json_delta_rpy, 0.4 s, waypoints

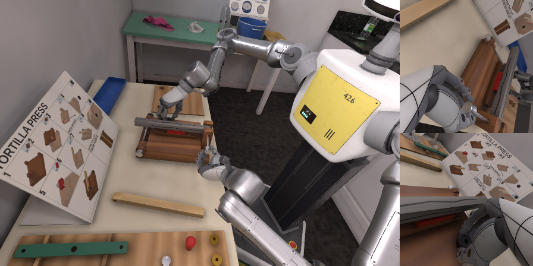R 563 -316 78, 9 -1 -100, 96 26 9, 22, tips 15 31 134, 26 68 135, 6 70 135, -12 47 60. L 473 -84 106, -32 -94 -9, -63 14 77, 17, tips 16 -35 134, 26 -68 135, 6 -68 135, -12 -47 60. Base. Camera 751 352 663, -34 -65 -68, -93 33 15

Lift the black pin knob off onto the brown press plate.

{"right": {"position": {"x": 0.4, "y": -0.1, "z": -4.1}, "rotation": {"roll": -0.1, "pitch": -0.2, "yaw": 0.0}, "grip": 0.25, "thumb": {"thumb_x": -0.3, "thumb_y": -2.6, "thumb_z": 0.3}, "index": {"index_x": 0.0, "index_y": 1.0, "index_z": 0.0}, "middle": {"middle_x": 0.0, "middle_y": 2.1, "middle_z": 0.1}}, "left": {"position": {"x": 0.4, "y": 0.1, "z": -0.2}, "grip": 0.02, "thumb": {"thumb_x": -3.0, "thumb_y": -15.0, "thumb_z": -5.0}, "index": {"index_x": -1.4, "index_y": 6.8, "index_z": -2.2}, "middle": {"middle_x": -0.1, "middle_y": 9.0, "middle_z": -4.0}, "ring": {"ring_x": 0.0, "ring_y": -0.1, "ring_z": 0.0}}}
